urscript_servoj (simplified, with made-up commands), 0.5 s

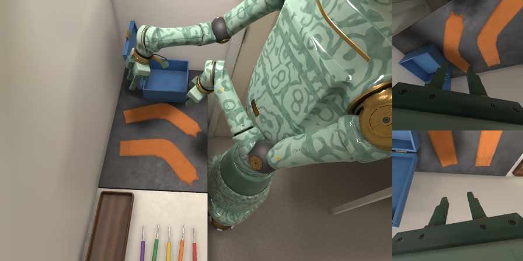R joints 25 23 -21 90 54 -96 42, 531 -261 269, 42 5 -90, -12 99 0, 40. L joints 27 -8 -67 92 50 -111 58, 310 -148 265, 22 -25 -94, 76 65 1, 40. Torso joints 559. Base. Camera 466 390 1007, -17 -47 -87, -98 19 8
right: servoj([0.4395, 0.4050, -0.3625, 1.5731, 0.9386, -1.6815, 0.7294])
right: rq_move(162)
left: servoj([0.4706, -0.1457, -1.1639, 1.6102, 0.8754, -1.9411, 1.0101])
left: rq_move(162)
set_torso([0.559])
set_base([0.000, 0.000, 0.0000])

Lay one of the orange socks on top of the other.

right: servoj([0.4408, 0.4124, -0.3605, 1.6016, 0.9481, -1.6994, 0.7458])
left: servoj([0.4722, -0.1486, -1.1657, 1.6267, 0.8748, -1.9618, 1.0238])
set_torso([0.507])
set_base([0.000, 0.000, -0.0001])
